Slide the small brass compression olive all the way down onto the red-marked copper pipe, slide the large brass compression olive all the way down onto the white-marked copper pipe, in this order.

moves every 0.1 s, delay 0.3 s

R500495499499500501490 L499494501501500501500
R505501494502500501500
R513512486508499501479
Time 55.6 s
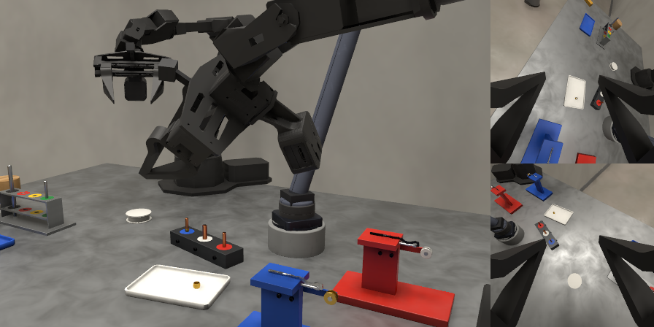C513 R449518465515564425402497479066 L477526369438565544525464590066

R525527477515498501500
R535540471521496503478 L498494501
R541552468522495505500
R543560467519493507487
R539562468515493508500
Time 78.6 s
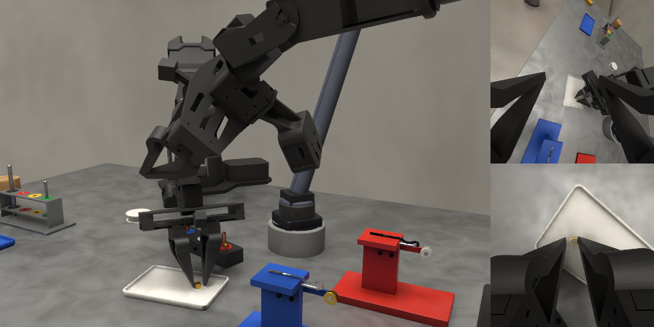C513 R483578402510597477408500461015 L477526369438566544525464590066

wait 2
R497474495497500500500
R498452497495500500500
R498438508492500499500
R498428520488500498500
R497436537485501496500
R495452550484501495500
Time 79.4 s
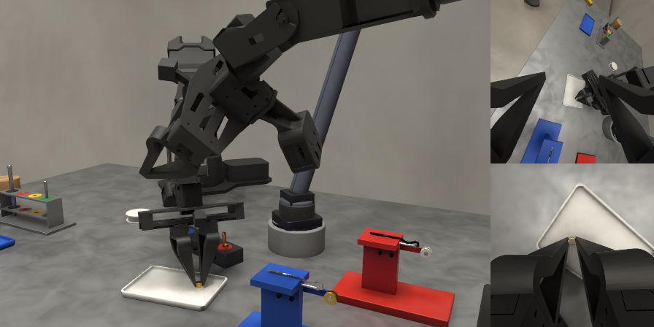C513 R483577402510597478408501462009 L477526369438566544525464590066

R492467558482502494500
R490477564482503494500
R490486565482503493500
R491494562483503494500
R497504545487503495500
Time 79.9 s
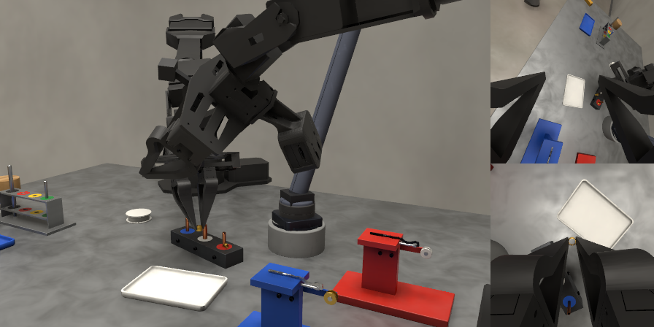C513 R482561417514593465408500461009 L477526369438566544525464590066

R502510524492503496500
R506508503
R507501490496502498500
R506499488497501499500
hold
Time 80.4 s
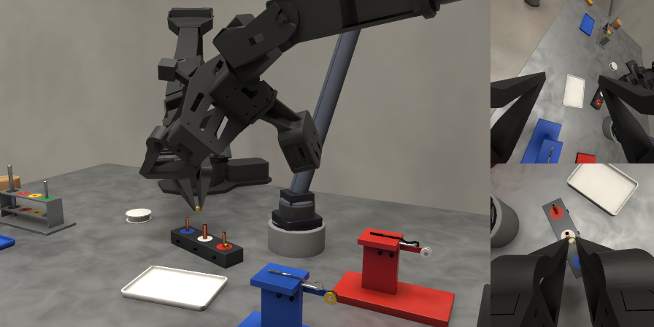C513 R480563439520584450407500463009 L477526369438566544525464590066

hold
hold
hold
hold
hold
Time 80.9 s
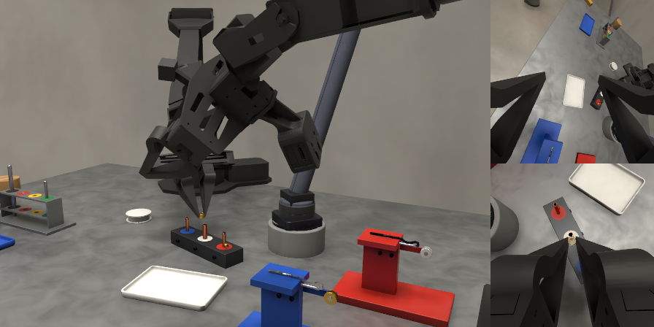C513 R482565438520583448407500464009 L477526369438566544525464590066

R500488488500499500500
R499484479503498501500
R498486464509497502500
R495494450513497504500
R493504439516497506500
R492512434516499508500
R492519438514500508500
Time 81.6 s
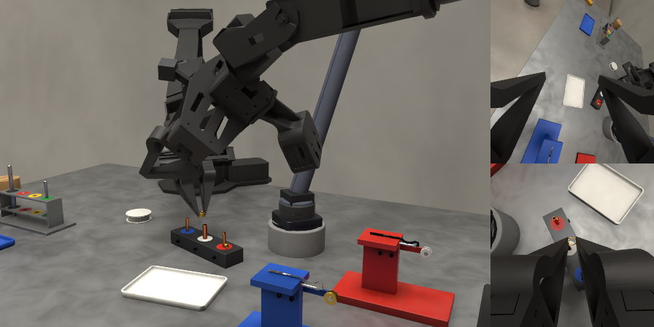C513 R482563429520588456407503463009 L477526369438566544525464590066

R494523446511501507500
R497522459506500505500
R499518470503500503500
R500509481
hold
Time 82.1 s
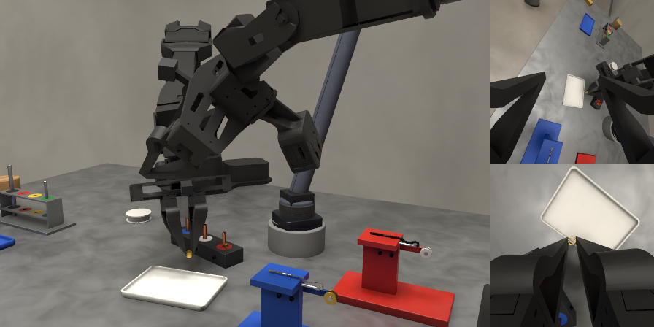C513 R479571409513596474407502463009 L477526369438566544525464590066

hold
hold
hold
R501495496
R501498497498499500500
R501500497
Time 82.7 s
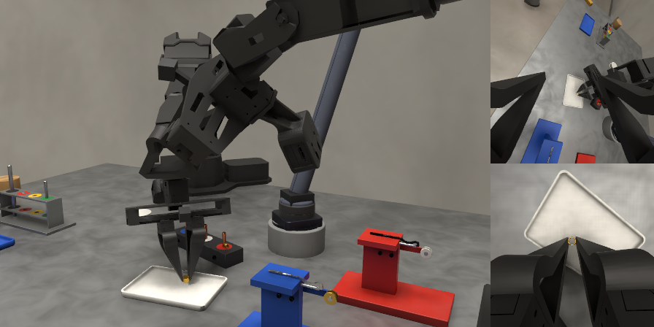C513 R478577404511597477407502463009 L477526369438566544525464590066

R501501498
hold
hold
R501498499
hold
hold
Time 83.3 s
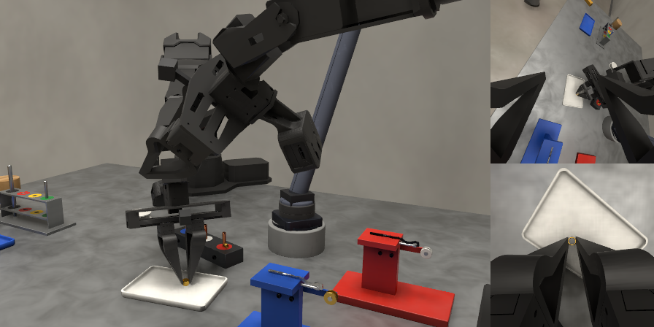C513 R478578404511597476407501463009 L477526369438566544525464590066

R500488496497500500500
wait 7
R500488496497500500511
hold
hold
hold
hold
hold
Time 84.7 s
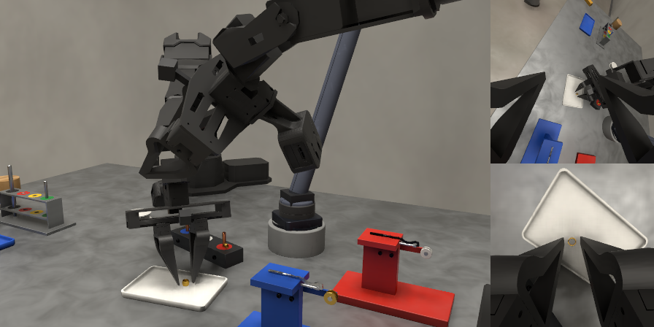C513 R478578404511596476407501463020 L477526369438566544525464590066

R500472495
R502456495494499500500
R506443502491497498500
R513435510486494495500
R520437524483492492500
R526445534480490490497
R529456542479491490500
R531468545479493492500
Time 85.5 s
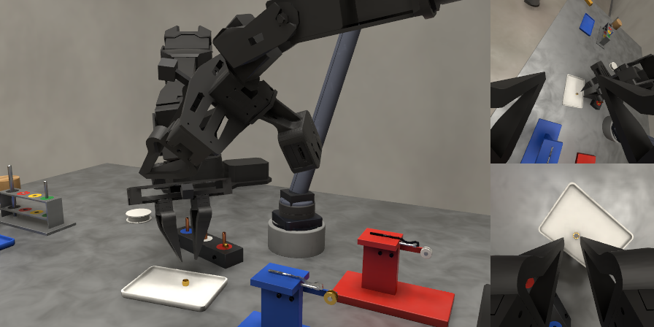C513 R481566408516594471409502458020 L477526369438566544525464590066

R526483539483497493500
R520493528487498495500
R511495516491500497500
hold
hold
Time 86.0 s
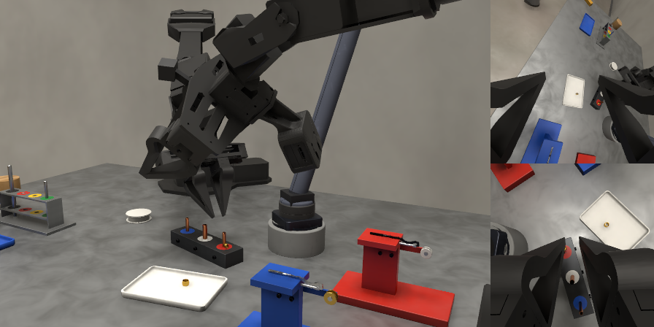C513 R490559423528585455414501448017 L477526369438566544525464590066

hold
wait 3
R501500496498500500500
R501512495500500500500
R501521495
R501524497
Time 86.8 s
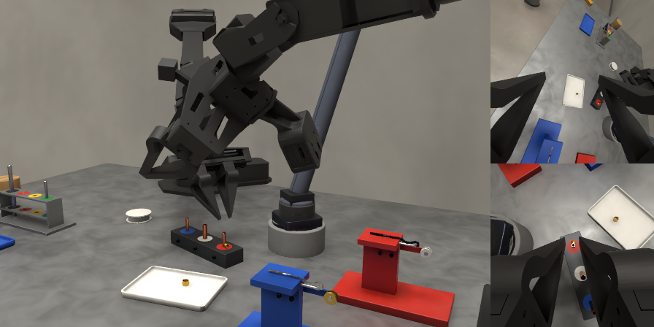C513 R492561426529583452414501449017 L477526369438566544525464590066

R501519497
R501516498
R501510498
hold
hold
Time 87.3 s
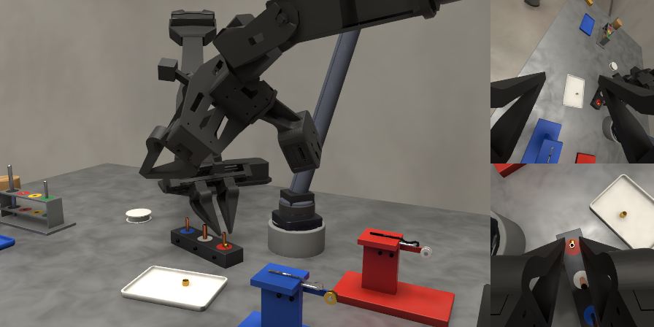C513 R492569425529583453414501448017 L477526369438566544525464590066

hold
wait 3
R501500499
R501502499499500500495
R501503498
R502502498
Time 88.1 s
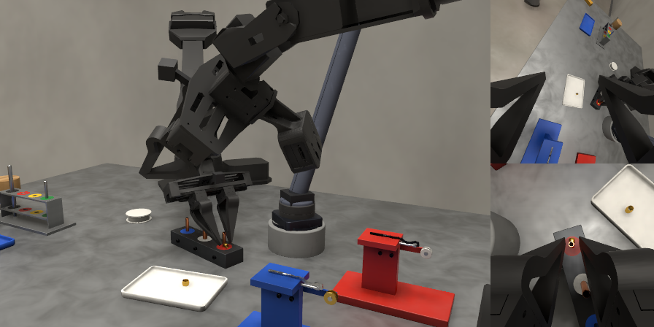C513 R492572425529583453414501449017 L477526369438566544525464590066

hold
R501501499499499500488
R501501499500499500500
hold
hold
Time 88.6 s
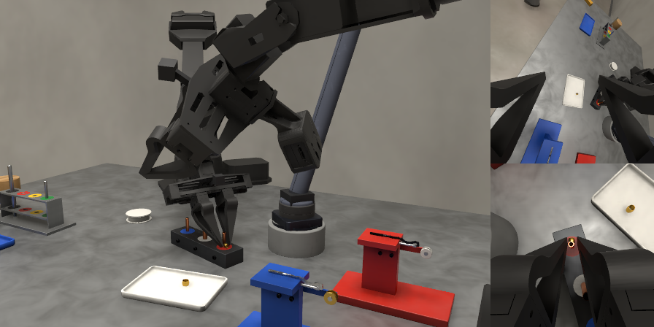C513 R492573425529583452414501449008 L477526369438566544525464590066

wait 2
R503487495498500500500
R504474492496499500500
R504465491495499500500
R503457491
R501453492495500501500
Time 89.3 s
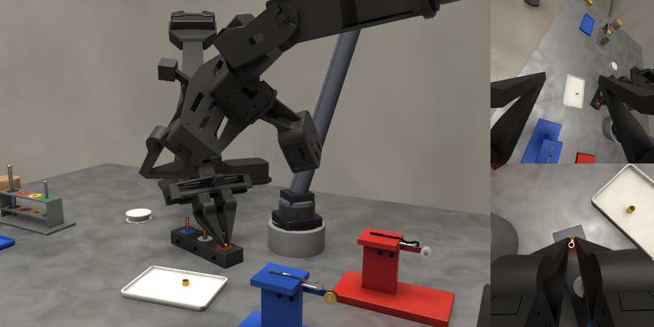C513 R492573425529583453414501449007 L477526369438566544525464590066

R497456495499500501500
R491468499505501504500
R484481503512501506500
R477487506515503508500
R472490507517503509500
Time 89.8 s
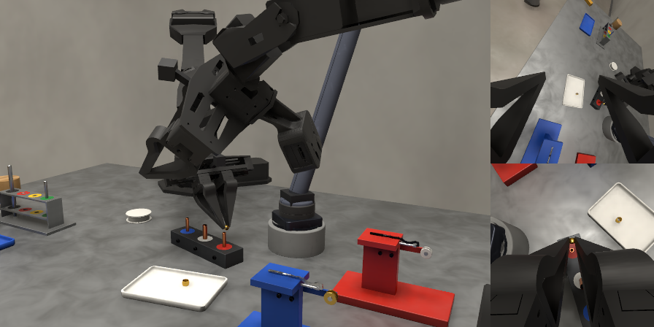C513 R492564424529584454414502449007 L477526369438566544525464590066

R471493507519504509500
R471492507519504509500
R471492507519504509500
R470492508519504510500
R471494508519504509500
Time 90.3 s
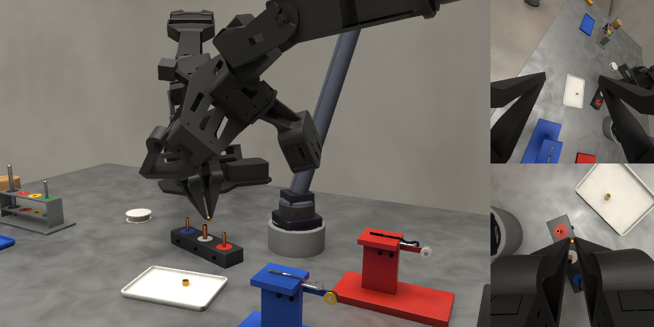C513 R484562428518595475411505454007 L477526369438566544525464590066

R471496508519504509500
R471498507519504509500
R471499507519504509500
R472501508520505509500
R472502509520505509500
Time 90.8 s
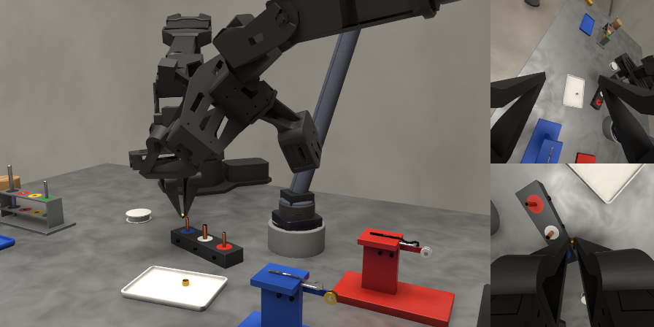C513 R473562432506600502408506460007 L477526369438566544525464590066

R472503510519505509500
R471504509519504509500
R470505509519504509500
R470508508519505508500
R470512508517505508500
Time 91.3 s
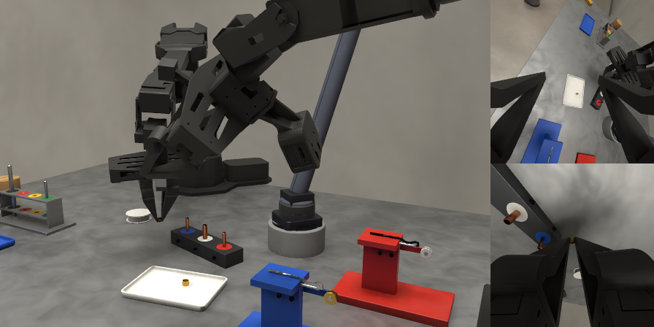C513 R463565437495595531406505467007 L477526369439566544525464590066

R472515507515504507500
R476517505511503506500
R482517503507502504500
R489511500
hold
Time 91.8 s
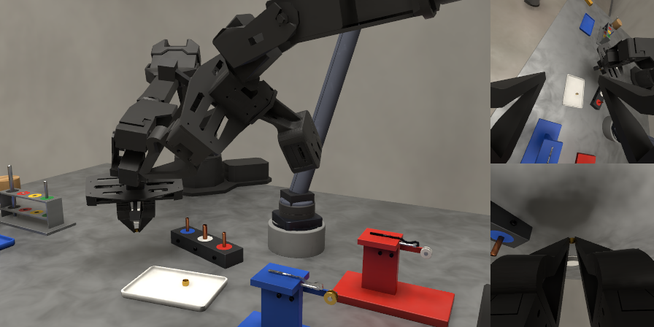C513 R451572441487582556404503474007 L477526369439566544525464590066

hold
R498496496498500501500
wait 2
R498499498
R499503499499500500500
R499506500
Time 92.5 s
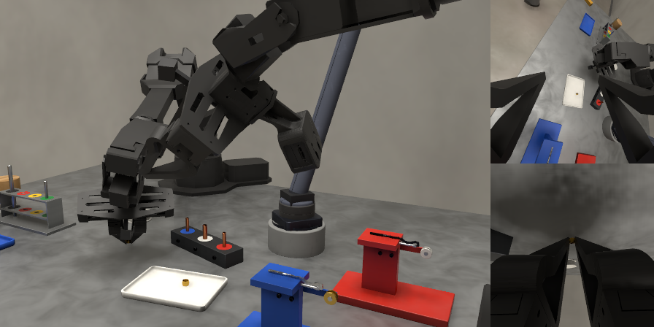C513 R449576442487579560403503475007 L477526369439566544525464590066

R500508501
hold
hold
hold
hold
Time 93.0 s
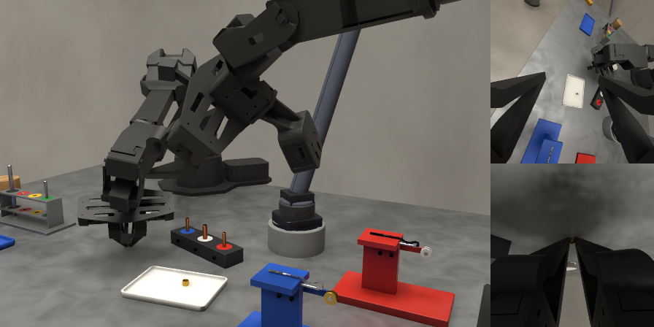C513 R449578442486579559403502474007 L477526369439566544525464590066

hold
R500505500
R500506500
hold
hold
R500506500500501501500
hold
hold
R500506500500501500511
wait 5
R502488498498500499500
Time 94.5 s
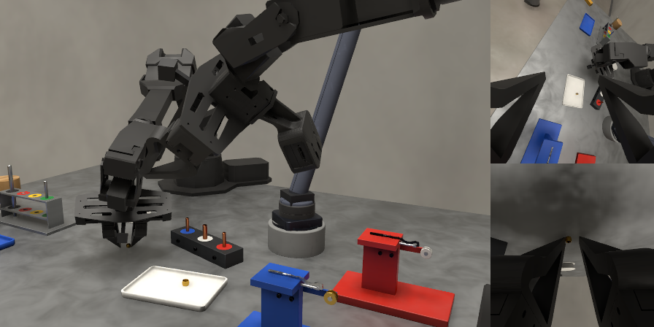C513 R448577442486579559403501475017 L477526369439566544525464590066

R500472496495500499503
R499468497488501499503
R498467497481502499500
R498473497474504498500
R498480498472505497500
R498484498471506497500
R499485498471506497500
R499486497471505497500
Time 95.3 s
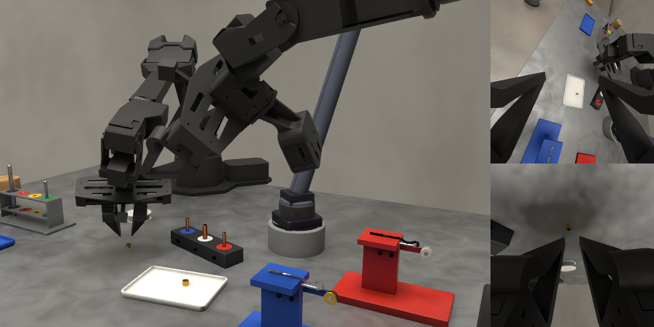C513 R448573442489588546403500477019 L477526369439566544525464590066

R499486497471505497500
R499487497471505497500
R499487497471505497497
R499487497471505497500
R500487497471505497497
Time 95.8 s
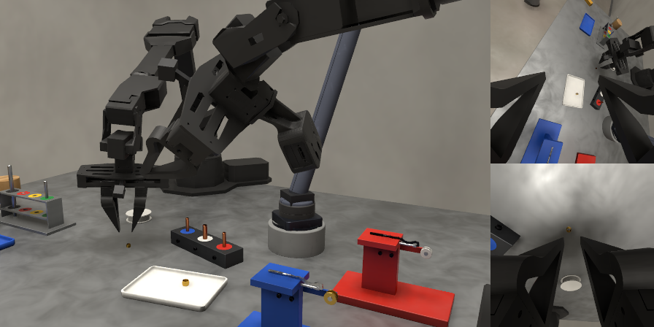C513 R448572443496599514401498484020 L477526369439566544525464590066

R499487497472505497500
R499488497472505497500
R498488497475505497500
R498487497478505498500
R498487497483504499500
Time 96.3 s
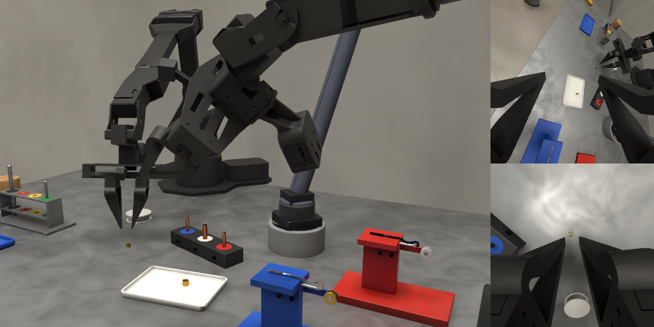C513 R448571443501598479400499491017 L477526369439566544525464590066

R499487497487503500500
hold
hold
hold
hold
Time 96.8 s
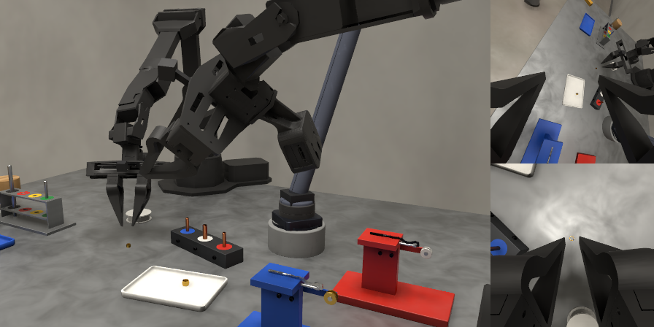C513 R448571443502591458400500495017 L477526369439566544525464590066

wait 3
R499502495498500500500
R501515493499500500500
R501523494
R501524496
R501514497
hold
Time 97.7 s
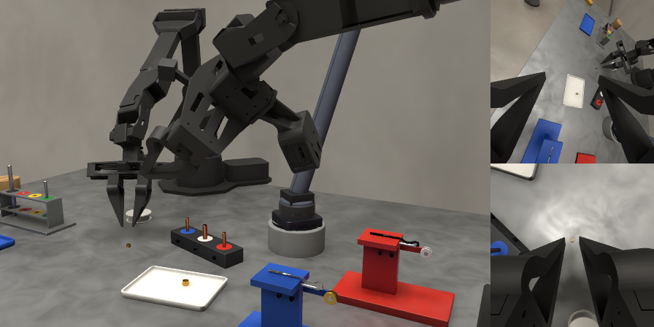C513 R449573442502590457400501496017 L477526369439566544525464590066

R500501498
hold
hold
hold
hold
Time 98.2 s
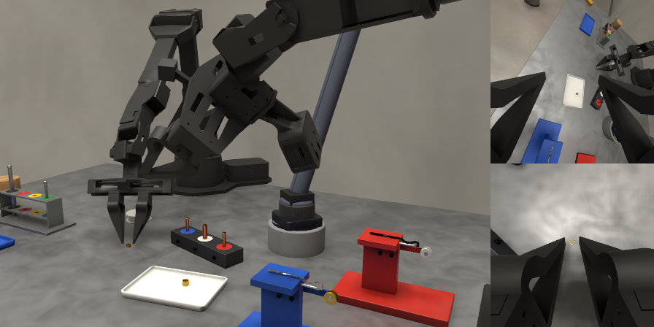C513 R449579442502590457400501496017 L477526369439566544525464590066

R500500499
R499502499499500500495
R499503499
R499503499
hold
R499502499499501500487
hold
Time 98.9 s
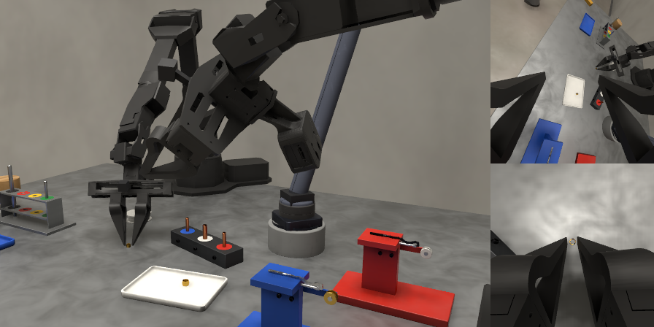C513 R449580442503590457400501495012 L477526369439566544525464590066

hold
R497502501
hold
hold
R497479499499500501500
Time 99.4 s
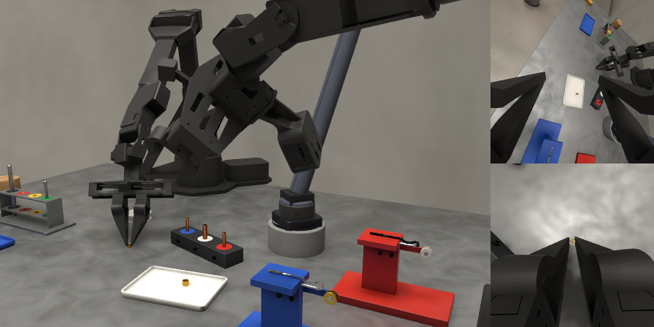C513 R449580441503590456400501496007 L477526369439566544525464590066

R499457496496499501500
R507439494493496501500
R519432489488492501500
R538444487486488499500
R555459484484483497500
R565476483484481496500
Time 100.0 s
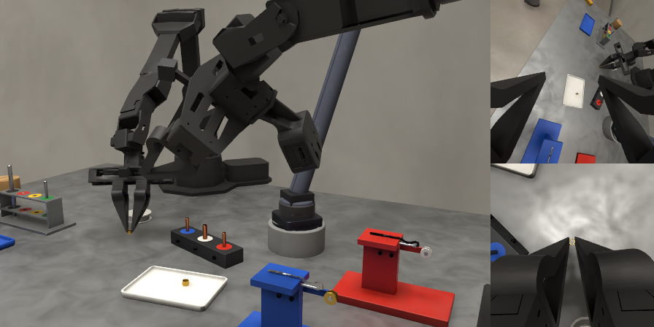C513 R450571442504589455400501494007 L477526369439566544525464590066

R568490485484481495500
R567495485483483494500
R564499484484484494500
R552502480487489494500
R538503476491495495500
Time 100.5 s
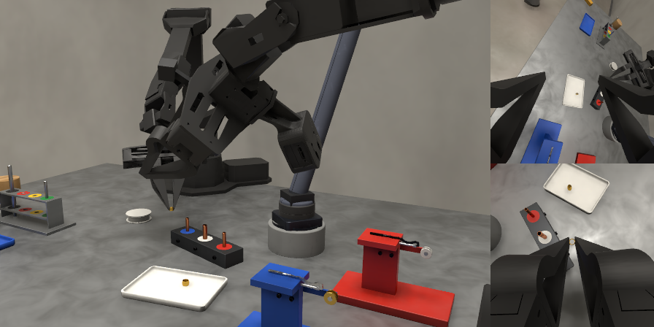C513 R472561437520579443405501468007 L477526369439566544525464590066

R523502476495499496500
R513499477
R507497483497501498500
hold
hold
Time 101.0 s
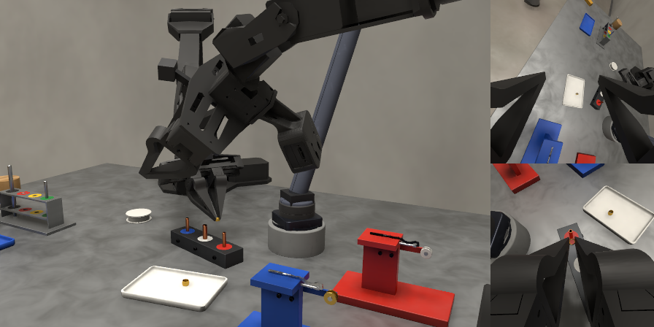C513 R489564430532570437411500455007 L477526369439566544525464590066

hold
hold
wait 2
R502496493499500501500
R503497491
R504499490
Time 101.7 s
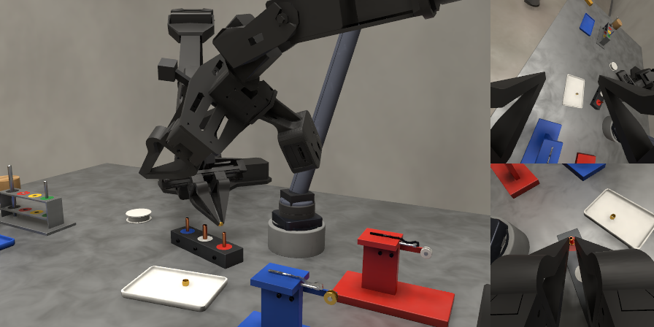C513 R490564428533569436410501455007 L477526369439566544525464590066

R504499490498500501500
R503498492
R503497493
hold
R502496493
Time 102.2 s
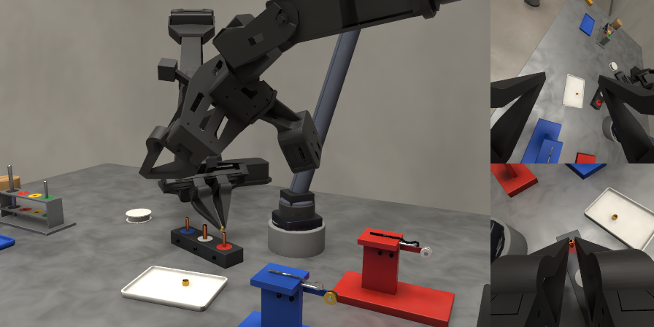C513 R491566426532570436410501455007 L477526369439566544525464590066

R502495493
R502495493
hold
hold
R502494494
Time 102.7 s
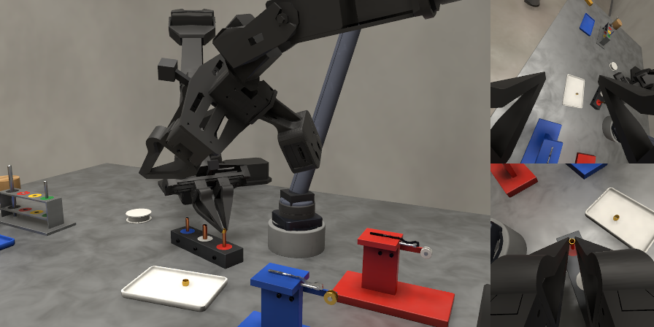C513 R492567426532570436410501455007 L477526369439566544525464590066

hold
hold
hold
hold
R502495495
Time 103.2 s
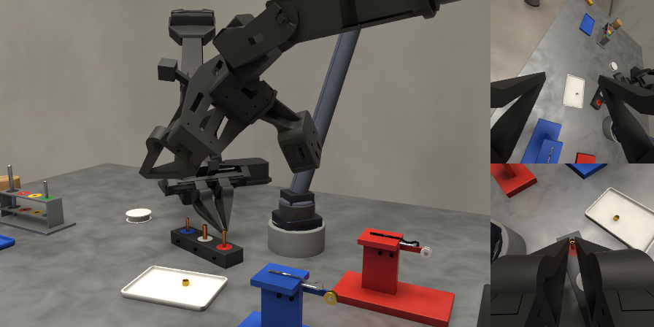C513 R492567425532570436410501456007 L477526369439566544525464590066

R501496495
hold
R501497496
hold
R501498497
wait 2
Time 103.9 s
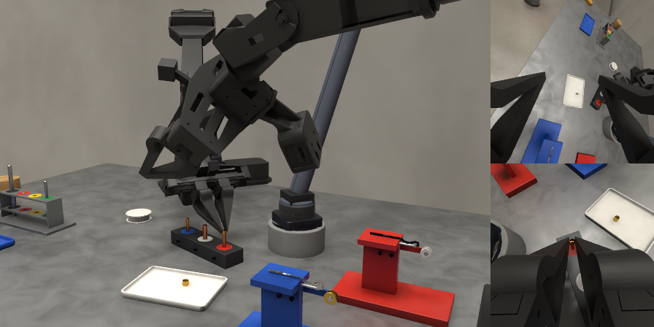C513 R492567425532570436410500456007 L477526369439566544525464590066

hold
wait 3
R500499499
hold
R500499499500500500500
hold
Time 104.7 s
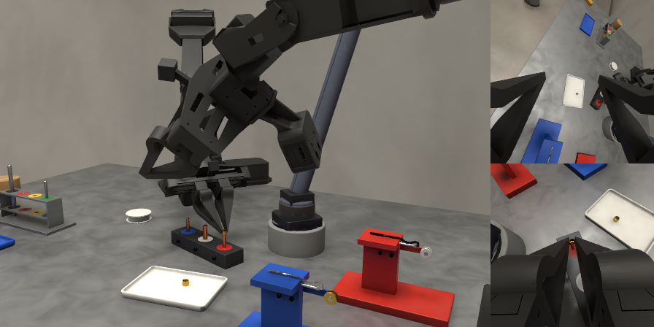C513 R492567425532569435410500456007 L477526369439566544525464590066

hold
R500500500
R500501500500500501500
hold
hold
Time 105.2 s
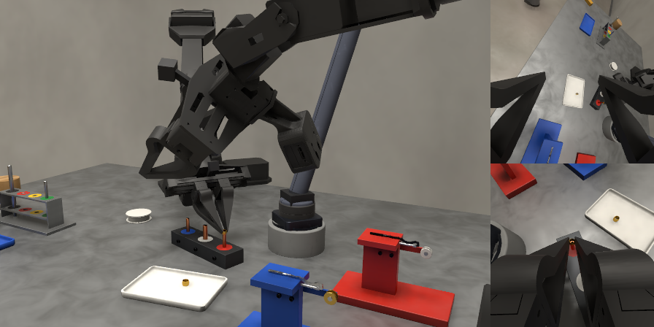C513 R492567425532569436410500456007 L477526369439566544525464590066

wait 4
R500502500
R500502500501500500500
R499503501
hold
R498503502
hold
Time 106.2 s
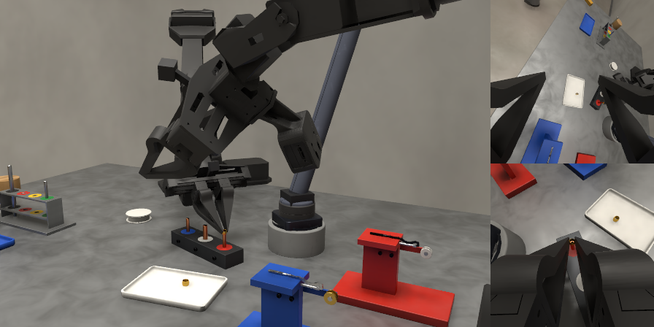C513 R492567425532570436410501456007 L477526369439566544525464590066

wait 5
R498504503
R498505504
R498505505502500500500
R498506505
hold
R498506505502500501500
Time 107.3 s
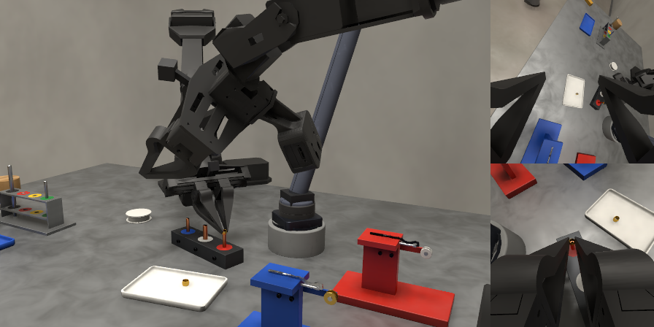C513 R492567425532569435410500456007 L477526369439566544525464590066

hold
hold
hold
hold
R498505504501500501507
